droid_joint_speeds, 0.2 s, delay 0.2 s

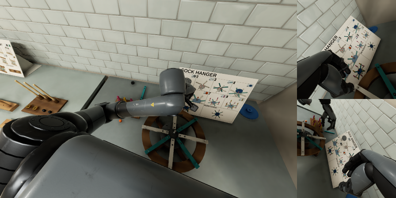R joints 62 129 -60 117 147 -61 -53, 423 -419 1157, 1 0 -100, 62 78 0, 23, tips 17 27 124, 25 66 125, 6 67 125, -13 40 67. L joints 32 23 -50 135 17 -100 46, 435 -35 1043, 3 -3 -100, -89 46 -4, 23, tips 17 -27 124, 25 -67 125, 6 -67 125, -13 -40 66. Torso joints 701. Base. Camera 121 25 1445, 54 20 -81, 35 -94 0

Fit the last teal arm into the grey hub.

[0.00, -0.02, 0.00, -0.01, 0.00, 0.01, 0.00, 0.76, 0.000, 0.000, 0.000, 0.000, 0.000, 0.000, 0.000, 0.000, 0.000, 0.000, 0.000, 0.000, 0.02, -0.02, -0.01, -0.01, -0.01, -0.05, 0.03, 0.75, 0.000, 0.000, 0.000, 0.000, 0.000, 0.000, 0.000, 0.000, 0.000, 0.000, 0.000, 0.000, 0.000, 0.003, 0.000, -0.02]
